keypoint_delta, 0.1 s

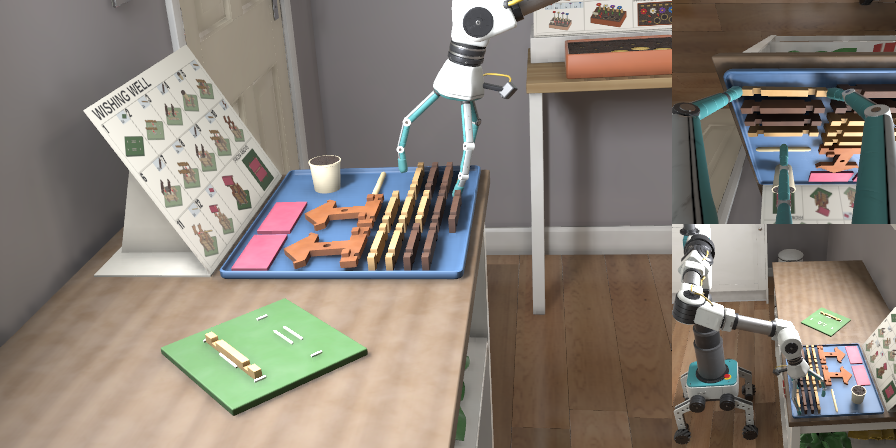R 129 555 1525, -25 97 5, -65 -13 -75, 128, tips 0 -75 200, 64 41 200, -53 30 201. Base. Camera 1383, -4 38 92, 100 10 0

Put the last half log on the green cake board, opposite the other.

R500497500490498488509501511t500510501i491488501m500500500 B500500500
